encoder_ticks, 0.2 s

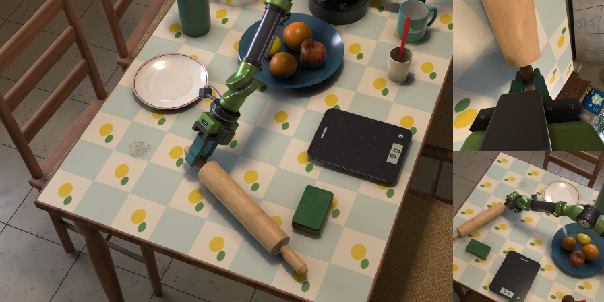R joints 4 59 -3 63 -42 29 -47, 674 -129 792, 55 -33 -77, 69 -34 64, 24. Camera 1575 419 2180, -54 -28 -79, -40 91 -5
2094,2721,2010,2768,1573,2378,1511,24

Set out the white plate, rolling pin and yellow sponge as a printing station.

2103,2720,2022,2733,1594,2511,1481,0
